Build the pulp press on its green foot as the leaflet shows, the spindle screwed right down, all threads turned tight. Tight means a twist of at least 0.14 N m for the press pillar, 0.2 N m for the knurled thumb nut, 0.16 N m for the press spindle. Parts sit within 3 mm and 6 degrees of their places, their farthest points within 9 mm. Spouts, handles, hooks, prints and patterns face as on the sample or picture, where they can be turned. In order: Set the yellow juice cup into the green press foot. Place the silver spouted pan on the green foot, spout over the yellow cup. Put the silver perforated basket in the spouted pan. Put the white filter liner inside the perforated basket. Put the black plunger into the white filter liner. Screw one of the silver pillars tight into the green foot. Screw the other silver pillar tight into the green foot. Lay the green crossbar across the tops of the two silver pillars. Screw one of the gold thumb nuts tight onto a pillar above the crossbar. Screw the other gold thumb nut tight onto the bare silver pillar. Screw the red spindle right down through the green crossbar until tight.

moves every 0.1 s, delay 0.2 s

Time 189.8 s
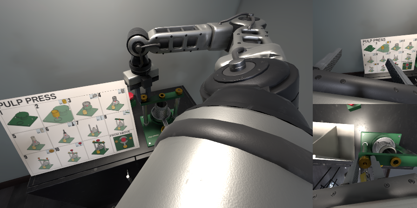C547 R489591347500600500589500545029e561533351 L399534258474539588594530514110e410562157 E443547

R500500499499554500500
R500500499499555500500
R499500499499555500500
R499500499499555500500
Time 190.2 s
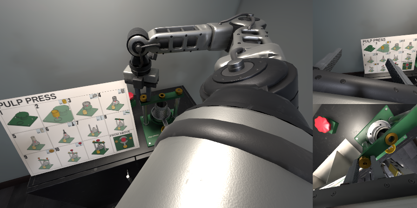C547 R489591347500600500595500468029e561533351 L399534258474539588594530514110e410562157 E443547

R499500499500551500500
R499500499500532500500
R499500499499512501500
hold
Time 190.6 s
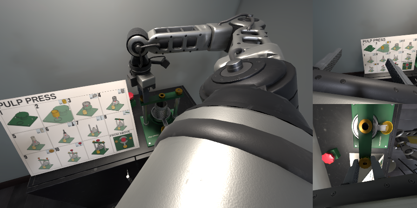C547 R489591347501600500544500410029e560534351 L399534258474539588594530514110e410562157 E443547

hold
R499500500500499500510
hold
hold
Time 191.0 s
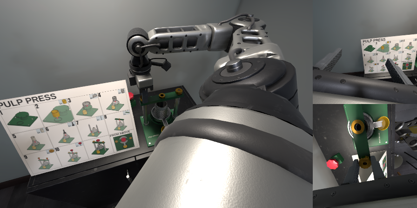C547 R489591347500600500533500406029e561533351 L399534258474539588594530514110e410562157 E443547

hold
R500500500499497500500
R500500500499479500500
R500499500500458501500
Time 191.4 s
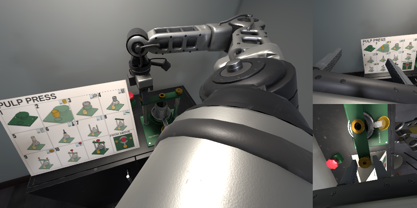C547 R489591347500600500534500406039e560534351 L399534258474539588594530514110e410562157 E443547

R500499500500448501500
R500500500500447500500
R500501500500447500500
R500500500500447500500
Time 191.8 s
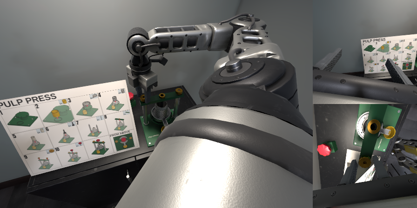C547 R489591347500600499575500434039e561533351 L399534258474539588594530514110e410562157 E443547

R501500500501447500500
R500500500500446500500
R500500500500446500500
R500500500500447501500
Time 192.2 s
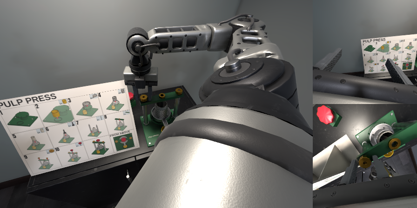C547 R489591347500600500600500506039e561534351 L399534258474539588594530514110e410562157 E443547

R500500500500447501500
R500500500500447500500
R500500500500447500500
R500500500500447500500
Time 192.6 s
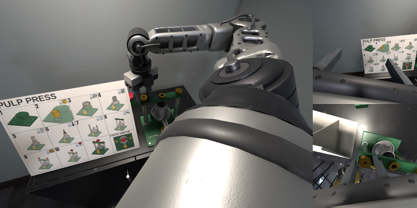C547 R489591347500600500573500568039e561534351 L399534258474539588594530514110e410562157 E443547

R500500500500446500500
R500500500500446500500
R500500500500447500500
R500500500500447500500
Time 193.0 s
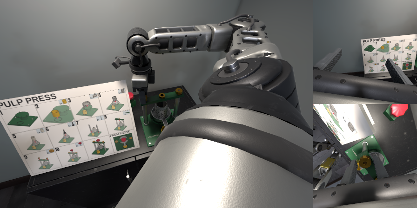C547 R489591347500600500494501600039e561534351 L399534258474539588594530514110e410562157 E443547

R500500500500447500500
R500500500500447500500
R500500500500446500500
R500500500500446500500
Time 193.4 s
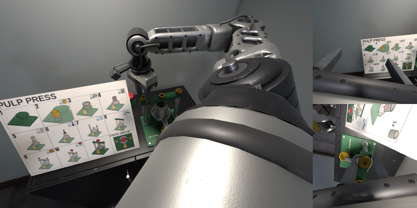C547 R489591347500600500425500566039e561534351 L399534258474539588594530514110e410562157 E443547

R500500500500447500500
R500500500500447500500
R500500500500447500500
R500500500500447500500
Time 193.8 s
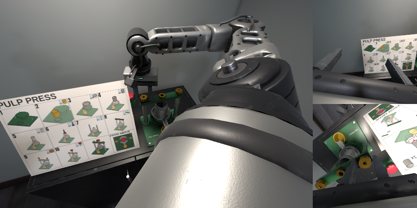C547 R489591347500600500400500503039e561534351 L399534258474539588594530514110e410562157 E443547

R500500500499447500500
R500500500499450500500
R500500500500468500500
hold
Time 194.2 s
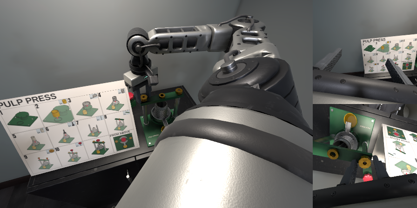C547 R489591347500600500434500425039e561534351 L399534258474539588594530514110e410562157 E443547

R500500500500498500500
R500500500500500500483
hold
hold
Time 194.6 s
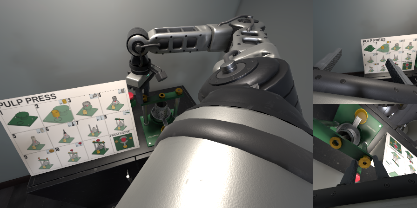C547 R489591347500600500458500409039e561534351 L399534258474539588594530514110e410562157 E443547

hold
R500500500500504500500
R500500500500522500500
R500500500500541500504e500497501
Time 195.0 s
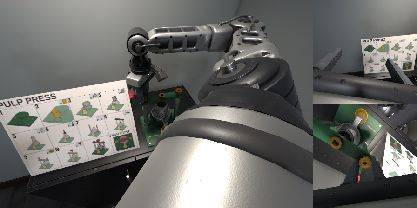C547 R489591347500600500457500409029e561534351 L399534258474539588594530514110e410562157 E443547

R500500500500551500500
R500500500500553500500
R500500500500553500500
R500500500500553500500
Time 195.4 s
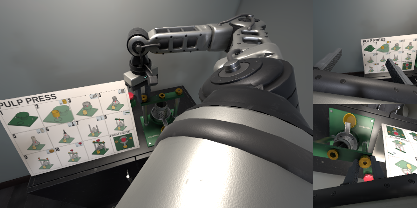C547 R489591347500600500419500441029e561534351 L399534258474539588594530514110e411562157 E443547

R500500500500554500500
R500500500500554500500
R500500500500553500500
R500500500500553500500
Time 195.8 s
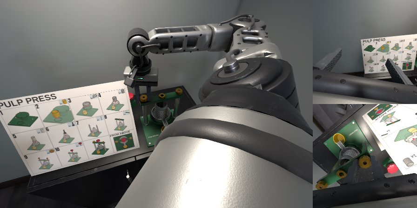C547 R489591347500600500401500516029e561534351 L399534258474539588594530514110e411562157 E443547

R500500500499554500500
R500500500499554500500
R500500499500553500500
R500500499499553500500
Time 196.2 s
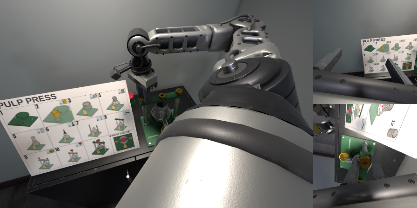C547 R489591347500600500441500581029e561534351 L399534258474539588594530514110e411562157 E443547

R500500500499554500500
R500500500499554500500
R499500500499553500500
R499500499499553500500
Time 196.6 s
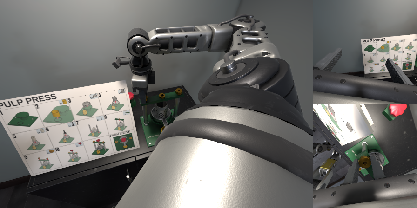C547 R489591347500600500516500599029e561534351 L399534258474539588594530514110e411562157 E443547

R500500499499553500500
R500500500499553500500
R500500500500554500500
R500500500500554500500
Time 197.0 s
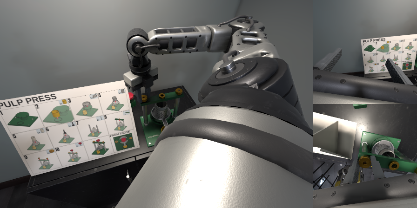C547 R489591347500600500581500559029e561534351 L399534258474539588594530514110e411562157 E443547

R500500500500553500500
R500500500500553500500e501496501
R500500500500554500500
R500500500500554500500
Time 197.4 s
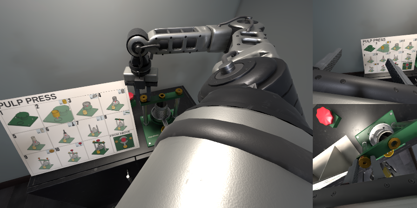C547 R489591347501600500599499484029e561535351 L399534258474539588594530514110e411562157 E443547

R500500500500553500500
R500500500500549500500
R500500500500532500500
hold
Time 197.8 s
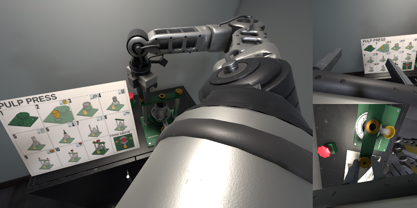C547 R489592347500600500559499419029e561534351 L399534258474539588594530514110e411562157 E443547

hold
hold
R500500500500500500510
hold
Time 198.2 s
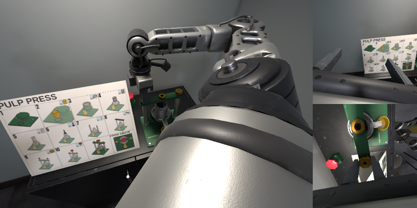C547 R489592347500600499534499406029e561534351 L399534258474539588594530514110e411562157 E443547

hold
hold
R500500500500488500500
R500500500500467500500
R500500500500453500500
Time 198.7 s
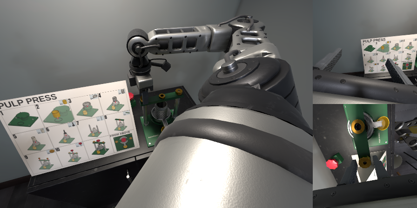C547 R489592347500600499534499406039e561534351 L399534258474539588594530514110e411562157 E443547

R500500500500448501500
R499500500500447501500
R500500500500446500500
R500500500500446500500
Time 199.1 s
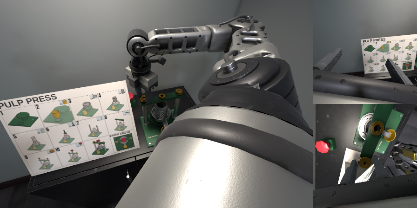C547 R489592347500600500575499434039e561534351 L399534258474539588594530514110e411562157 E443547

R500500500500447500500
R500500500500447500500
R500500500500447500500
R500500500500447500500
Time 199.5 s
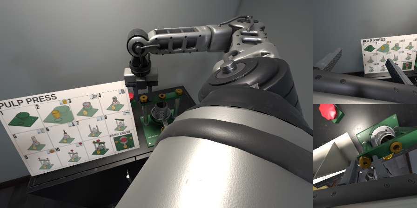C547 R489592347500600499600500507039e561534351 L399534258474539588594530514110e411562157 E443547

R500500500500446501500
R500500499500446501500
R500500500500447500500
R500500500500447500500
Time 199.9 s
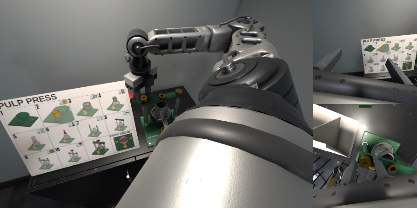C547 R489592347500600500566500575039e561535351 L399534258474539588594530514110e411562157 E443547

R500500500500447500500
R500500500500447500500
R500500500500446500500
R500500500500446500500
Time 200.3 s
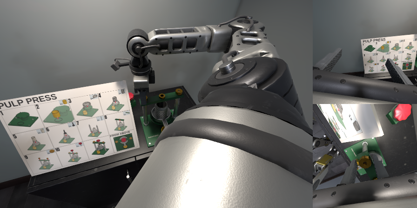C547 R489592347500600500484500599039e561535351 L399534258474539588594530514110e411562157 E443547

R500500500500447500500
R500500500500447500500
R500501500500447500500
R500500500500447500500
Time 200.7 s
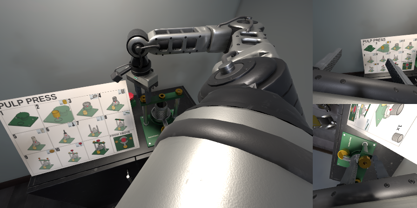C547 R489592347500600500419500558039e561535351 L399534258474539588594530514110e411562157 E443547

R500500500500447500500
R500500500500446500500
R500500500500446500500
R500500500500447500500
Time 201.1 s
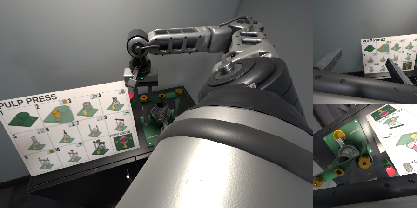C547 R489592347500600500401500484039e561535351 L399534258474539588594530514110e411562157 E443547

R500500500500447500500
R500500500500458500500
R500500500500479500500
hold
